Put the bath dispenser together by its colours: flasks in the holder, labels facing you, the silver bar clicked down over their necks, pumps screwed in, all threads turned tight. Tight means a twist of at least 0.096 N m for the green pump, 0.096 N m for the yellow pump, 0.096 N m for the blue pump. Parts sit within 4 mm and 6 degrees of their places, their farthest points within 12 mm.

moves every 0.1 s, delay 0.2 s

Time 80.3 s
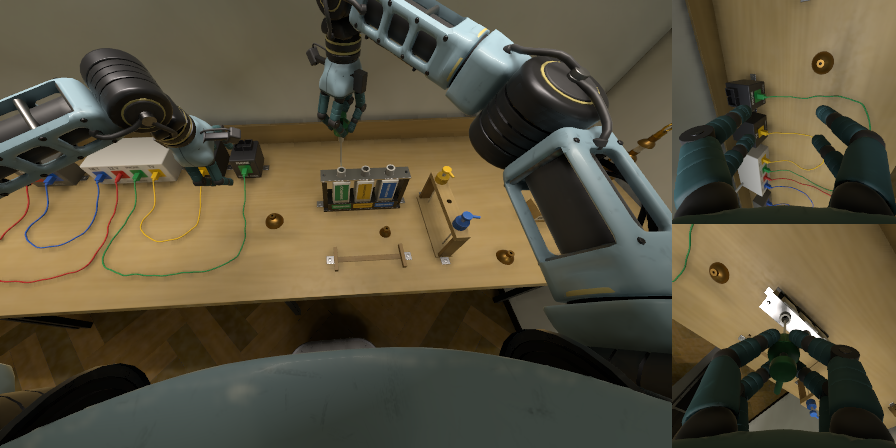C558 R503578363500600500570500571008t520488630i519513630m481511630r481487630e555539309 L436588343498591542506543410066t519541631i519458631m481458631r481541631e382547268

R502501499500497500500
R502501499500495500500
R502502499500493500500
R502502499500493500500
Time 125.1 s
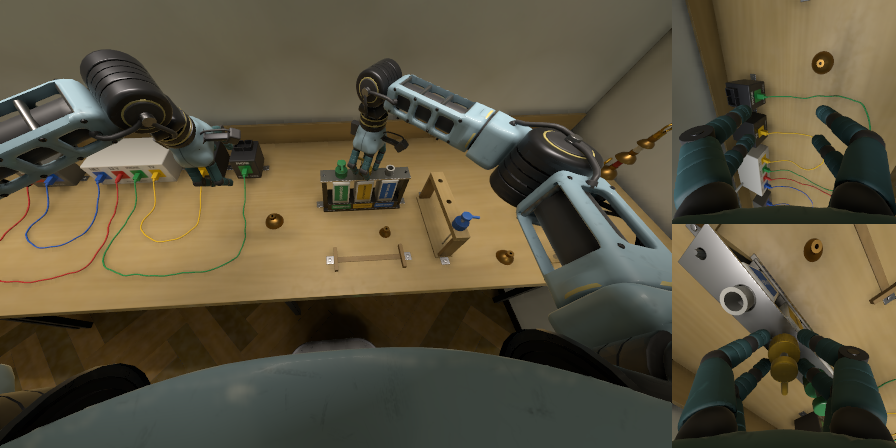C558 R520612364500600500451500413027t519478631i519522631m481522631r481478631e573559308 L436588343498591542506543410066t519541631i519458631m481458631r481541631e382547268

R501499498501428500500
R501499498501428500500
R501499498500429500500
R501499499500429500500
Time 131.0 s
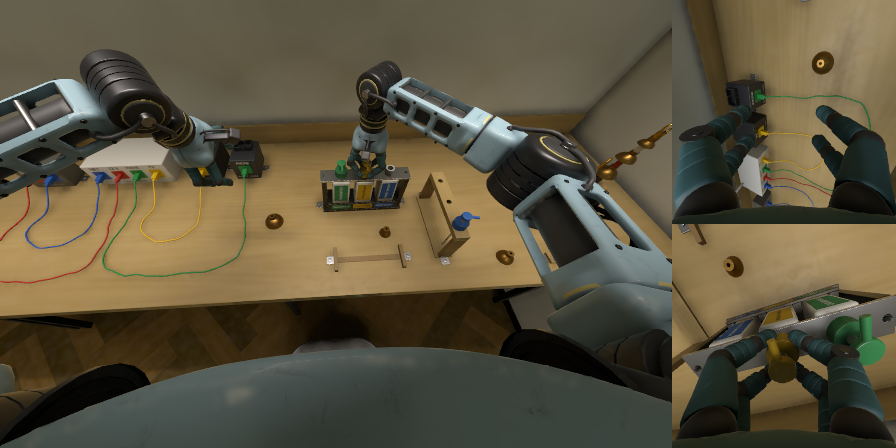C558 R520613364500600500403500523011t519485630i519512630m481508629r481492628e573561307 L436588343498591542506543410066t519541631i519458631m481458631r481541631e381547267

R501496498501474500500t499481500i500520500m500524501r500474502
R501491498501472500500t499483500i500520500m500520501r500472501
R501483498t499493501i500510501m500511501r500485502
R502473499500487500500t500501501i500502501r500496501
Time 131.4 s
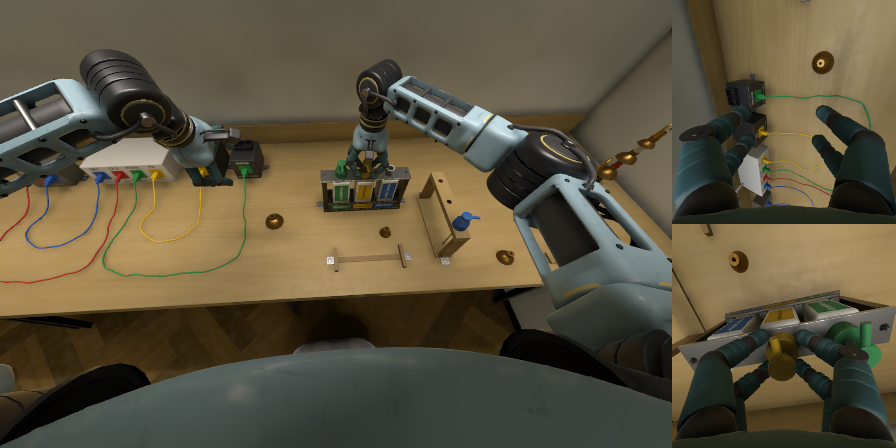C558 R520612364500600500400500509033t519474630i519523630m481521630r481480629e573560308 L436588343498591542506542410066t519541631i519458631m481458631r481541631e382547267

R504466498500485500500r500502501
R509468493500474500500r500503500
R517476487500459500500
R524486482500447500500
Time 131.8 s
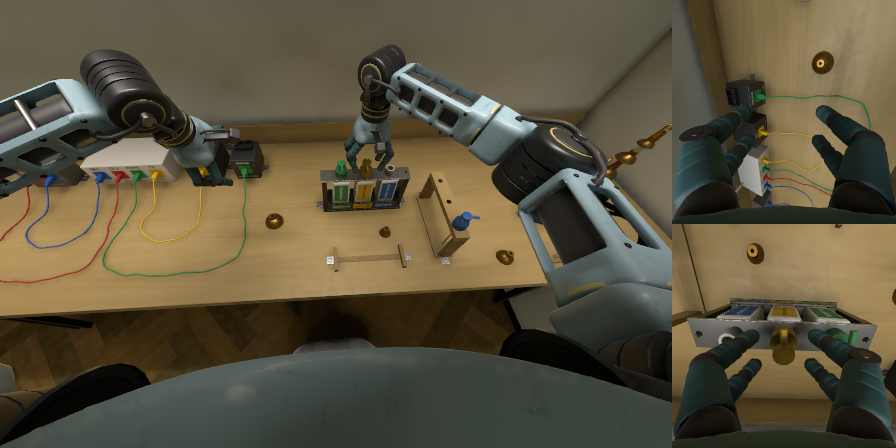C558 R521605364500600500401500487049t519467631i519533631m481532631r481466631e573557308 L436588343498591542506542410066t519541631i519458631m481458631r481541631e382547268

R528493479500441500500
R530496479500439499500
R529497478500438499500
R529498479500438499500
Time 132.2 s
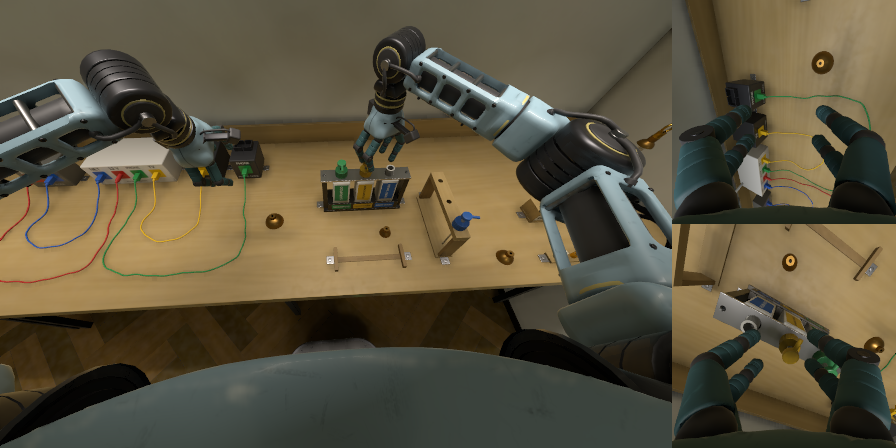C558 R527599359499600500421500439048t519468631i519532631m481532631r481468631e582555306 L436588343498591542506543410066t519541631i519458631m481458631r481541631e382547268

R528498479500438500500
R528499479500438500500
R528499479499438500500
R527499480500438499500
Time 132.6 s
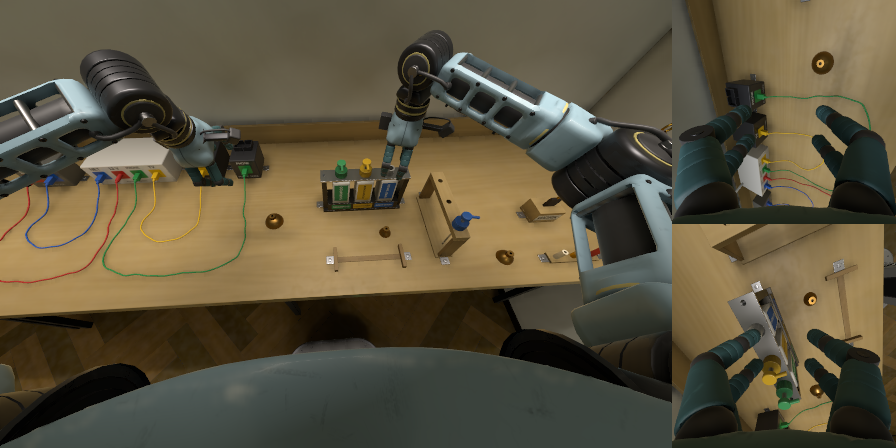C558 R536598353500600501480501402048t519468631i519532631m481532631r481468631e592555301 L436588343498591542506542410066t519541631i519458631m481458631r481541631e381547268

R527500480500438499500
R527500480500438499500
R527500480500438500500
R527500480500438500500
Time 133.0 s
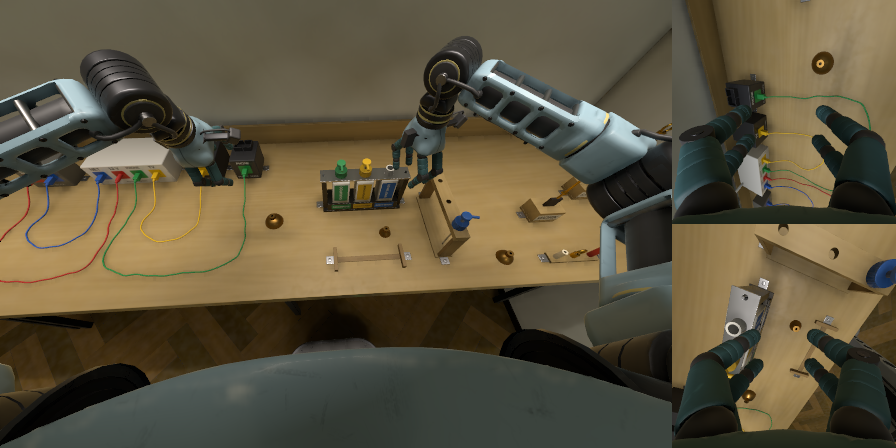C558 R545598346500600501549501413048t519468631i519532631m481532631r481468631e601555295 L436588343498591542506542410066t519541631i519458631m481458631r481541631e381547268

R527501480500438500500
R527501480500438499500
R527502479500438499500
R527502479500438499500
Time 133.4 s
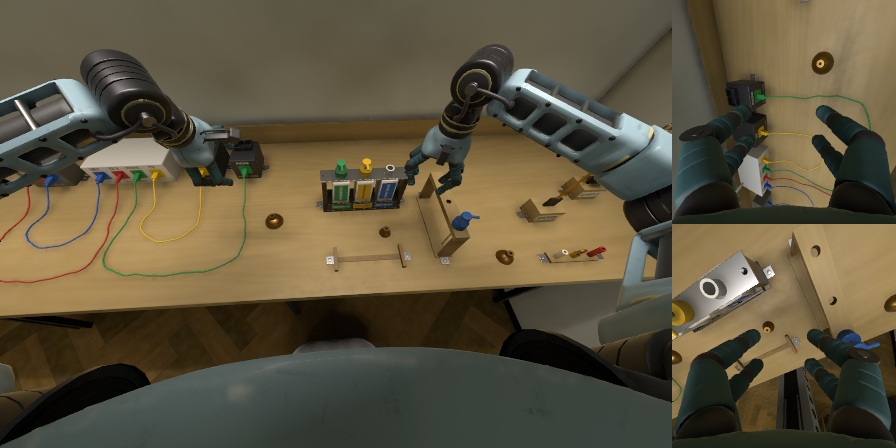C558 R553598341499600501591501458048t519468631i519532631m481532631r481468631e609554287 L436588343498591542506542410066t519541631i519458631m481458631r481541631e381547268

R527502479500438499500
R528503479499438500500
R528504479499438500500
R528505480500439500500
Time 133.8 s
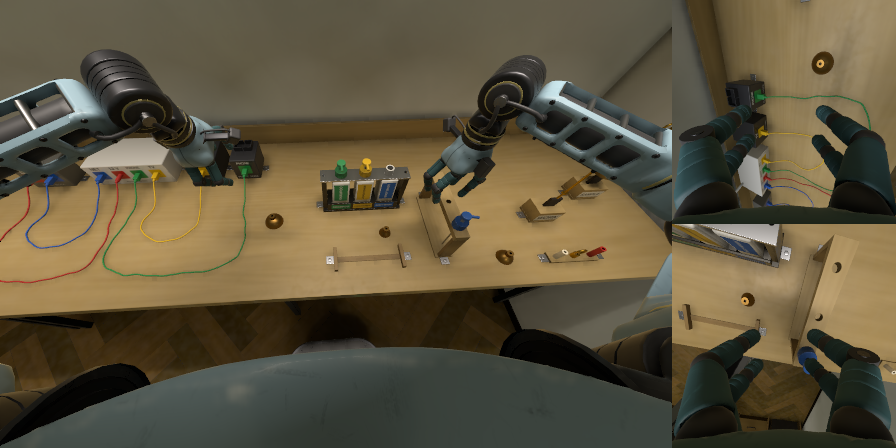C558 R562599334500600501596500528048t519468631i519532631m481532631r481468631e616554278 L436588344498591542506542410066t519541631i519458631m481458631r481541631e381547268

R526507480500441499500
R522507483500448499500
R515507488500459499500
R508506493500473500500
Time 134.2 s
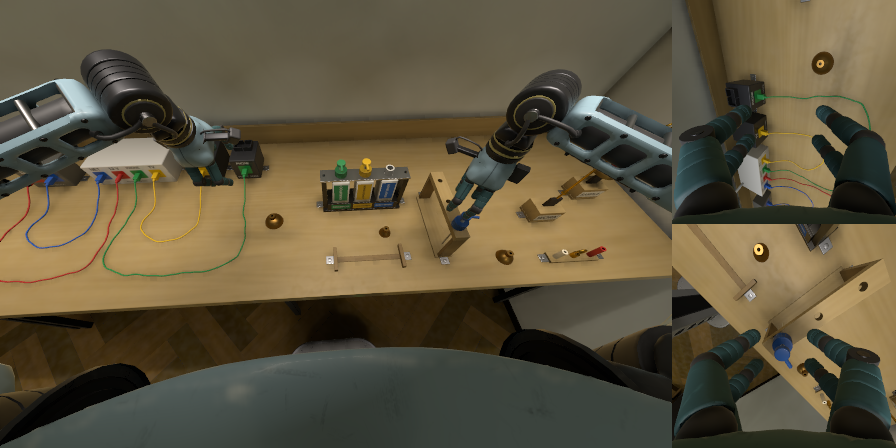C558 R571600328499600500555500584048t519468631i519532631m481532631r481468631e621553268 L435588344498591542506542410066t519541631i519458631m481458631r481541631e381547268

R503504497500485500500
hold
hold
hold
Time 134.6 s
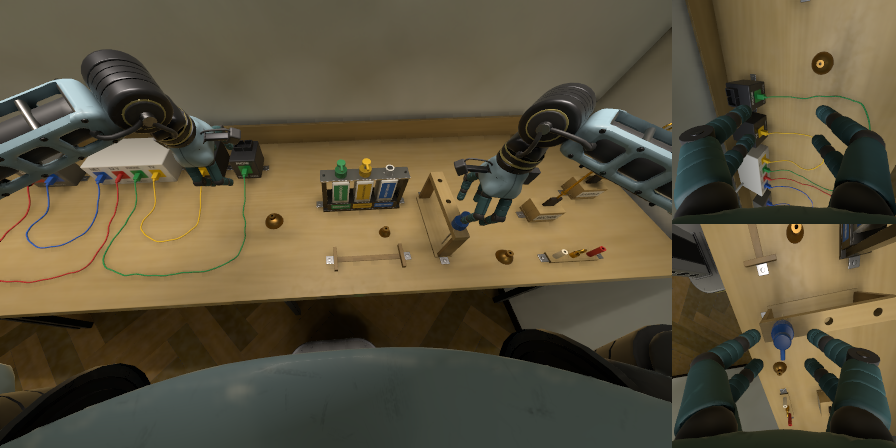C558 R576603324500600500511500599048t519468631i519532631m481532631r481468631e623552263 L435588344498591542506543410066t519541631i519458631m481458631r481541631e381547268

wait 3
R499499499
hold
hold
R499503499500501500500t500505500i500495500m500495500r500505500
R499507499
R499514499t500505500i500495500m500495500r500505500
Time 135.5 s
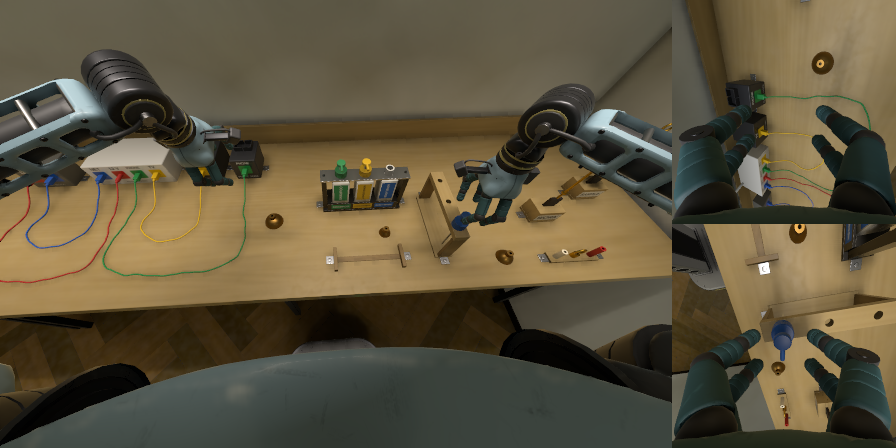C558 R576603324500600500510500600047t519468631i519532631m481532631r481468631e623552263 L435588344498591542506543410066t519541631i519458631m481458631r481541631e381547268

R499518498500501500500t500505500i500495500m500495500r500505500
R498522498t500505500i500494500m500495500r500505500
R499524498500501500500t500505500i500494500m500495500r500505500
R499522499t500505500i500494500m500495500r500505500
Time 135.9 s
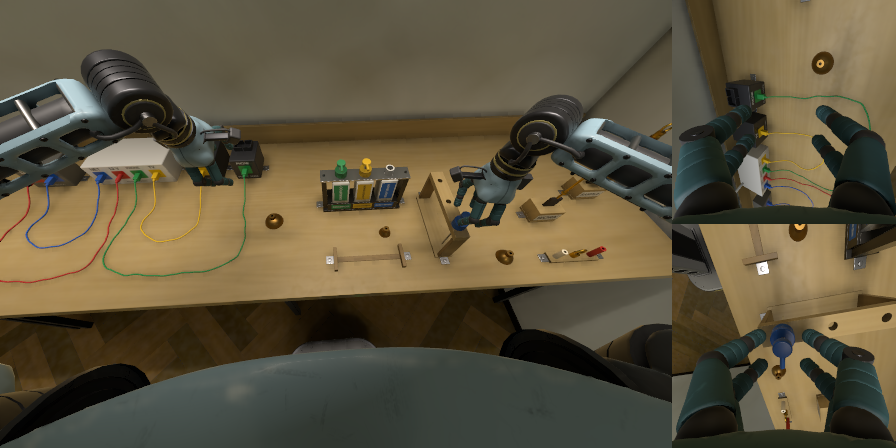C558 R576608324500600500511500599035t519475631i519526631m481526631r481474631e623553263 L435588344498591542506543410066t519541631i519458631m481458631r481541631e381547268

R500518499t500505500i500494500m500495500r500505500
R500511499t500505500i500494500m500495500r500505500
Rt500505500i500494500m500495500r500505500
Rt500505500i500494500m500495500r500505500
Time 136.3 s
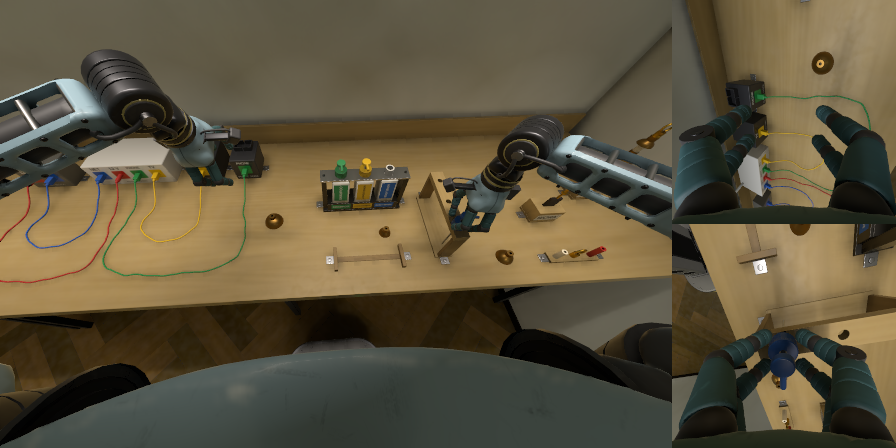C558 R576614324500600500512500599023t519480631i519520631m481521631r481479631e623554264 L435588344498591542506543410066t519541631i519458631m481458631r481541631e381547268

Rt500505500i500494500m500495500r500505500
R499492499t500506500i500494500m500495500r500505500
R499483499t500506500i500499500m500501500r500499500
R500468499t500506499
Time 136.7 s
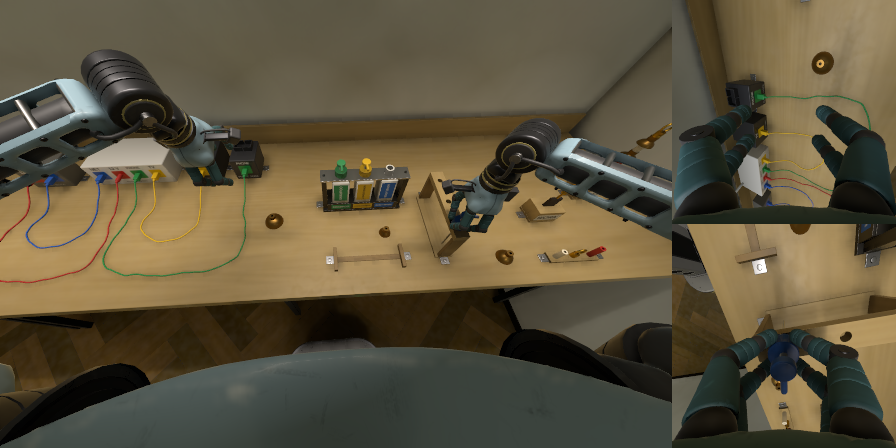C558 R576616324500600500512500599010t519487631i519513632m481516631r481484631e623555264 L435588344498591542506543410066t519541631i519458631m481458631r481541631e381547268

R500455499t500507499
R500444499t500504498i500493497m500493498r500506498e500489504
R498439500500501500500t500506497i500487495m500486496r500512496e498489509
R491442508500506500500t500509495i500481492m500481493r500517494e492491523
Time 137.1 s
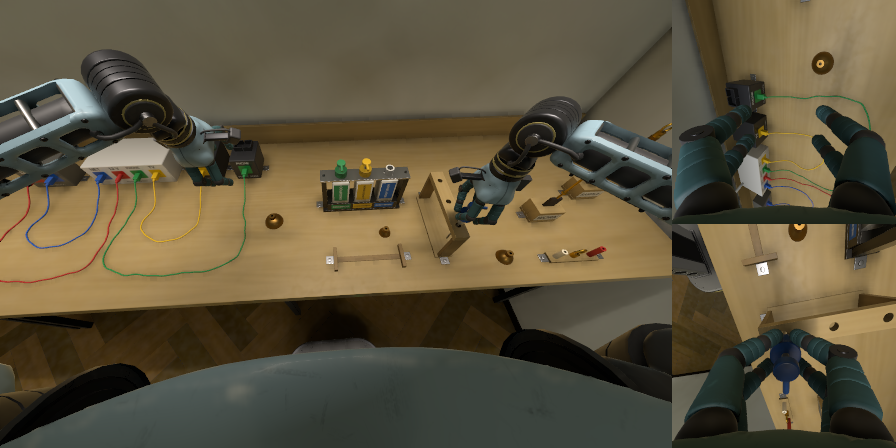C558 R576605324500600500512500599005t519492632i519514632m481518632r481483631e623553263 L435588344498591542506543410066t519541631i519458631m481458631r481541631e381547268

R481449519499513500500t499510495i500483492m500482492r500517493e484494538
R469462532499519500500i500485493e475495551 Le501500501
R459473542500523500500t499508496m500483493
R453483548500525500500
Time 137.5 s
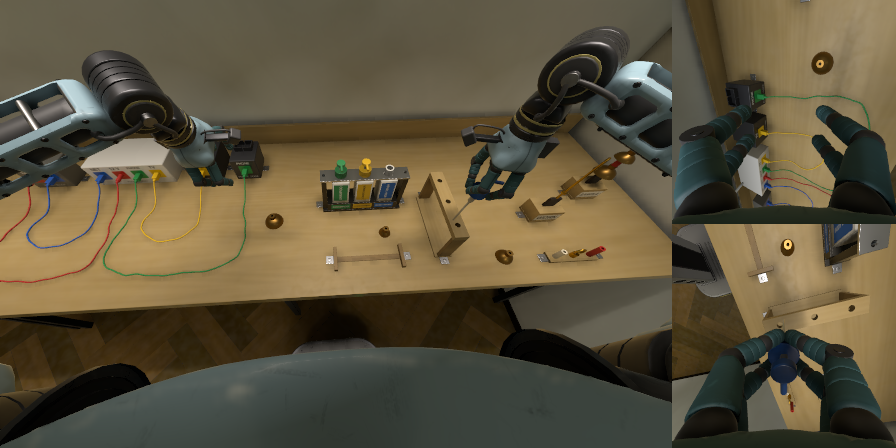C558 R573587328500600500520500598000t519494630i519508630m481514631r481485631e621551269 L435588344498590543506543410066t519541631i519458631m481458631r481541631e381547268

R451487550500526500500e454491555
R450491550501525500500e450484550
R450492550501524499500
R452494549502521499500
